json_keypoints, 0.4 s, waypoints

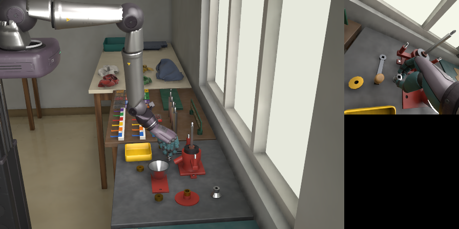R 546 93 42, 6 10 -99, 94 -34 3, 14, tips 15 33 124, 24 67 124, 6 57 126, -10 42 58, -22 41 52. Base. Camera 423 -1215 751, 10 92 -38, 99 -10 0
{"arm": {"points": [538.4, 81.9, 161.4, 530.0, 99.2, 41.7, 562.0, 87.6, 42.6], "thumb": [15.5, 32.7, 124.2], "index": [23.6, 66.6, 124.5], "middle": [6.4, 57.0, 125.6], "ring": [-9.8, 42.2, 57.7], "little": [-21.9, 41.5, 52.4]}, "base": [0.0, 0.0, 0.000]}

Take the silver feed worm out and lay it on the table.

{"arm": {"points": [531.2, 69.9, 152.3, 526.7, 99.0, 34.2, 564.0, 85.5, 36.2], "thumb": [15.4, 29.1, 124.2], "index": [23.6, 70.6, 124.5], "middle": [6.5, 61.2, 125.6], "ring": [-9.9, 42.3, 57.2], "little": [-21.1, 41.5, 51.8]}, "base": [-0.1, 0.0, 0.000]}
